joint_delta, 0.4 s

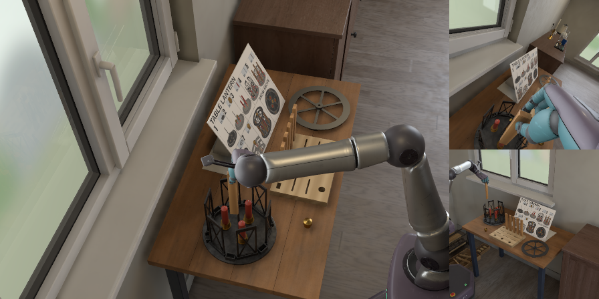R joints 18 27 42 75 -60 83 113, 621 -31 398, 26 0 -97, 14 -99 4, 1, tips 15 36 124, 16 57 125, 7 45 63, -10 42 56, -22 42 51. Torso joints 595. Base. Camera 315 852 1631, 22 -60 -77, -96 -28 -5

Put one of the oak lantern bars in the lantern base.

R413606470514456539701499t501512496i502489496r500500500l501499501 B500500500
